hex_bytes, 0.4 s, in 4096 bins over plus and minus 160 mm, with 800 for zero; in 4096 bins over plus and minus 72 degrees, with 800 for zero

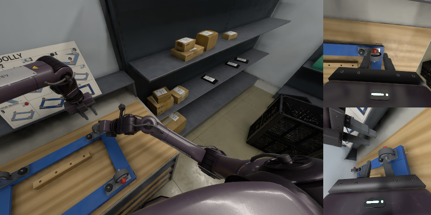R -303 503 324, -84 47 25, 54 74 40, 36. L -367 485 390, 4 100 8, 80 -8 60, 36. Base. Camera 642, 0 74 67, 100 0 0

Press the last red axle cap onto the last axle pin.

9455E26B8800800800AD372C86D6406DD939801AC6800800800
